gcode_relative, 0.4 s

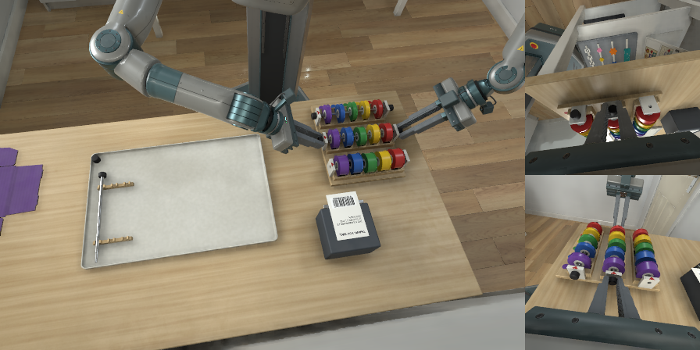R 457 265 46, -33 69 -64, 91 42 0, 18. L 352 491 43, 28 -61 -74, 91 42 0, 19. Base. Camera 948 240 786, -42 -11 -90, -29 96 2

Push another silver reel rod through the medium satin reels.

T1 G91 G1 X0.1 Y-0.6 Z-0.3 A-0.3 B-0.1 C0.0 S32.3
T2 G91 G1 X0.9 Y-0.2 Z-0.3 A0.1 B0.1 C0.2 S32.6
